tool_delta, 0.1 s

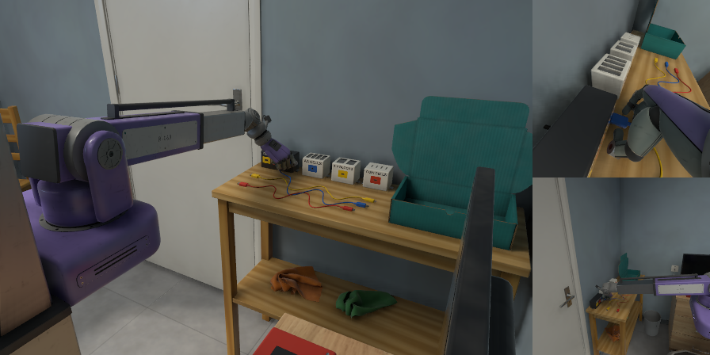R 63 505 1334, 14 91 39, 82 11 -56, 12, tips 17 25 104, 17 70 105, 7 34 78, -8 30 70, -18 31 62. Base. Camera 531, 0 38 93, 100 1 0

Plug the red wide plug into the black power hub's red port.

R497501499500500500499t501502500i500500499m499502507r499502505l500500503 B500500500
